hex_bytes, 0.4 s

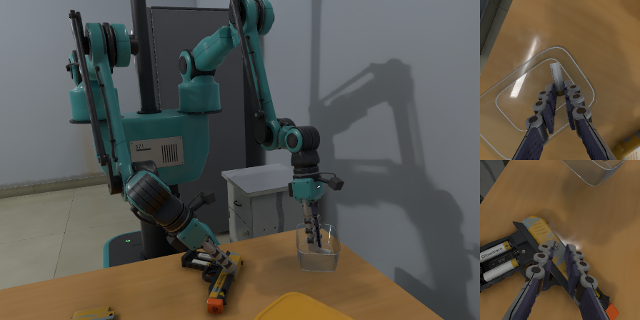R -48 433 705, 54 79 29, 46 1 -89, 18. L 171 421 762, 9 96 -25, -54 -17 -83, 13. Camera 483, -1 26 97, 100 3 0

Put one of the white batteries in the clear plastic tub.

801800800800800800D897CE7D28D3800800800C1C
